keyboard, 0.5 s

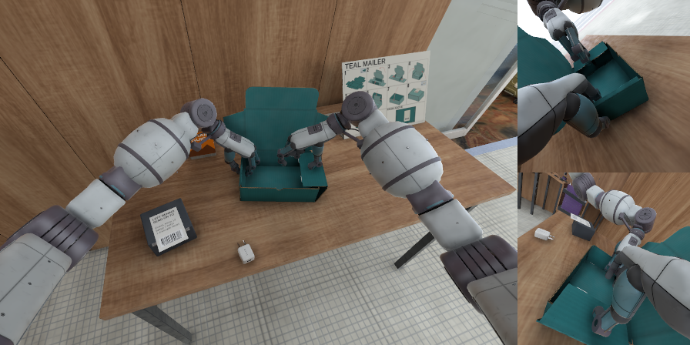R 120 554 539, -20 98 1, -98 -20 -1, 49, tips 23 7 139, 23 97 144, 9 54 93. L -60 612 567, 0 100 1, -100 0 -1, 9, tips 22 -48 150, 30 -77 155, 6 -78 154. Base. Head 2 48. Camera 1449, 0 74 67, 100 0 0

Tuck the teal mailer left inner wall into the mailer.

R> r11 w1 z2 thumb -2 -2 0 L> f5 x9 thumb -1 10 4 index 0 -8 3 middle 0 -5 2
